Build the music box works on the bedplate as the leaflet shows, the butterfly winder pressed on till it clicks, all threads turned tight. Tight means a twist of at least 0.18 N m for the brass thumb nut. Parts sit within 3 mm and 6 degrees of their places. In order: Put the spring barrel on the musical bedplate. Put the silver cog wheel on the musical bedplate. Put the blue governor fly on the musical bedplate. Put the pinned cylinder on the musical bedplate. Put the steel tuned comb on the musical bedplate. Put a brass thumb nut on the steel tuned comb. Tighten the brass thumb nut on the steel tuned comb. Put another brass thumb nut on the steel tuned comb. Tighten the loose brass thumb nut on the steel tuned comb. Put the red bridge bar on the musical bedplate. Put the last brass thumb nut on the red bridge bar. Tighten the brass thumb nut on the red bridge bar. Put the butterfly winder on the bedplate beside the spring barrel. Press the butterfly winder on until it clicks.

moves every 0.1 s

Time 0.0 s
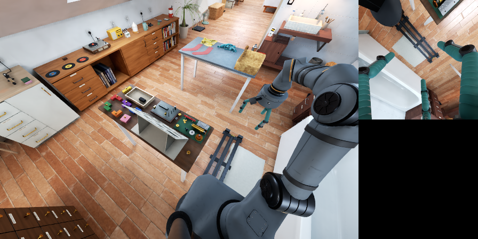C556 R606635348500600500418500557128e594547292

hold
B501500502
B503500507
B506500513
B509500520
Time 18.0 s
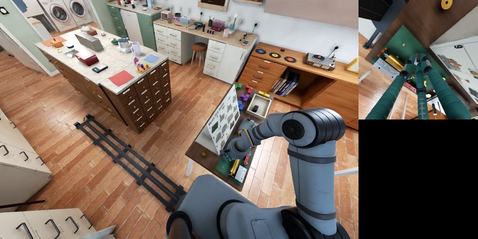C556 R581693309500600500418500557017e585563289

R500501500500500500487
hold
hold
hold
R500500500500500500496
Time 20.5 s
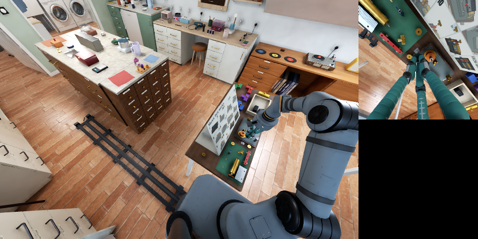C556 R619673341499600499418500557010e607562295

R529503524e514516514
R521505518
R513504512
R507503506
R503501503
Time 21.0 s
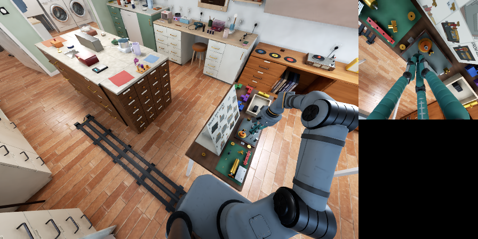C556 R627675349500600500418500557010e612569301

hold
hold
hold
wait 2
R500502500
R500504499501500500500
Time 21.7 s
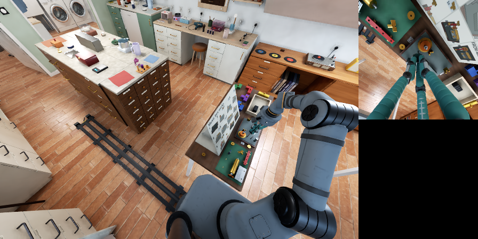C556 R627675349500600500418500557010e612569302

R499505499
R499505499
R499505500
R500504501
R500504501
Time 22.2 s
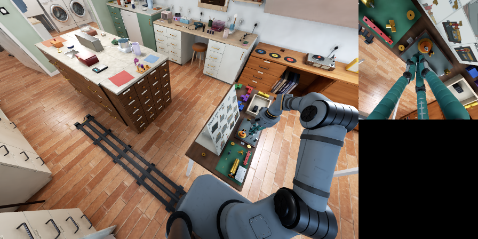C556 R627678349500600501418499557010e612570302

R500503500
hold
hold
R500507500
R500514500
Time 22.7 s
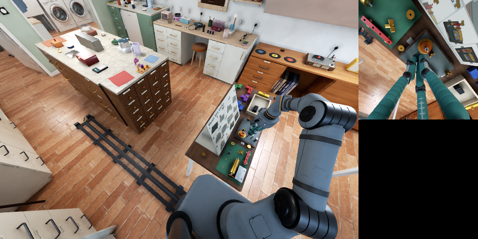C556 R627680349500600501418499557010e612571302

R500519500
R500519500
R500516500
R500513500
R500508500
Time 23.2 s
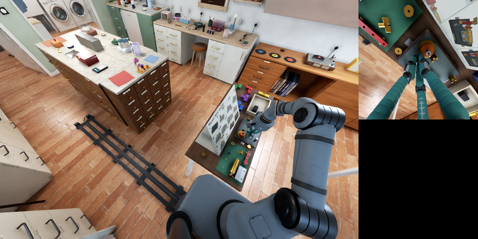C556 R627689349500600501418499557010e613577305

R500504500
hold
hold
R500501500500500501510
R500501500500500501509
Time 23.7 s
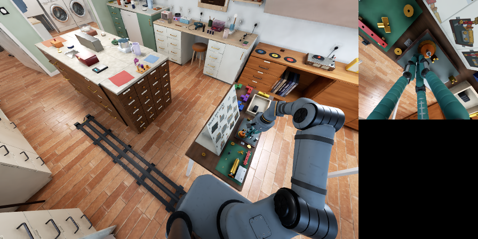C556 R627689349499600501418499557011e614577305

R499501500500500500500
R499501500
hold
hold
R500499500
R500493500
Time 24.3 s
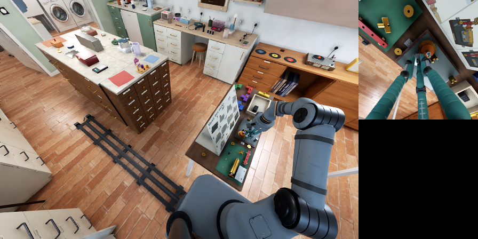C556 R627689349499600501418499557019e613577305

R500484500500501500500
R499475499
R494471495500505500504
R485473489500512500500
R476481483499519500505
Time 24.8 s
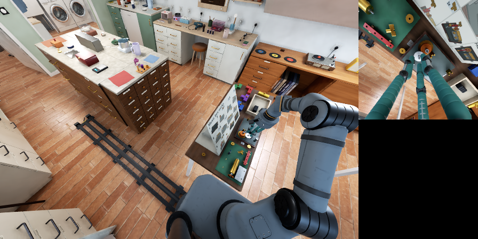C556 R624677346500600502423499564023e610568300

R468492477499525501500
R463502472499530501500
R460508469499533501500e481491483
R458512469499533501500
R458514469499533501500
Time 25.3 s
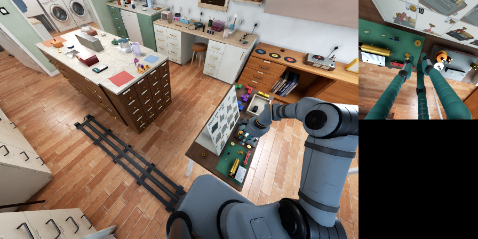C556 R604678332500600501467499594025e600561291

R462514472499529500500
R468515477500524500500
R476514482500517501500
R483512487500511501500
R490508493499506501500
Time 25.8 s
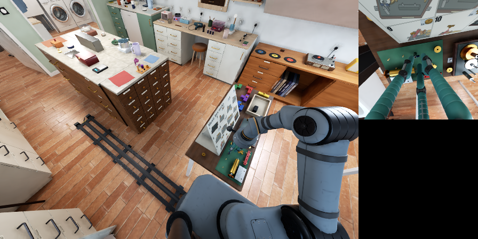C556 R589686320500600501505499600025e591561289

R495505496
hold
R500501500500500500500
R500500500
hold
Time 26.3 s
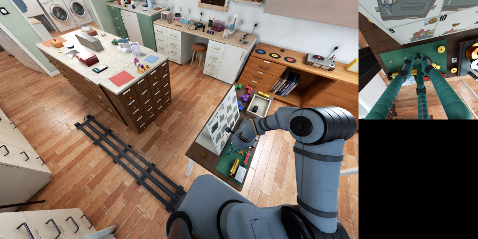C556 R587687319500600500508500600025e590562290

hold
hold
R500506500
R500512500500501501500
R500513500
R501511499
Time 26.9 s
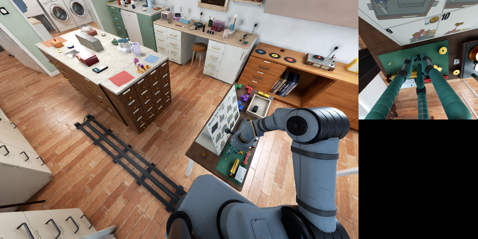C556 R588691319499600500508500600025e590565292

R500507499
R500504500
hold
hold
R500500500501500500484
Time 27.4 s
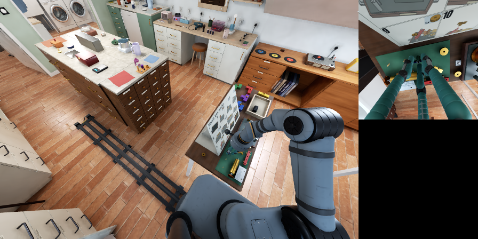C556 R588693319499600500508500600025e590566293

hold
hold
hold
hold
hold
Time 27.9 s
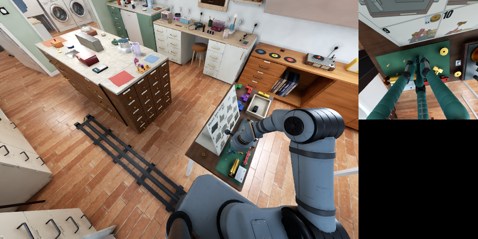C556 R588693319499600501508499600012e590566292

R499500500500500500496
hold
R500500500
hold
hold
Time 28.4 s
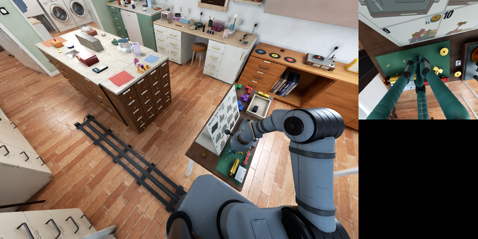C556 R588693319499600501508499600012e590566292

hold
hold
R500494500
R500487500
R501476500
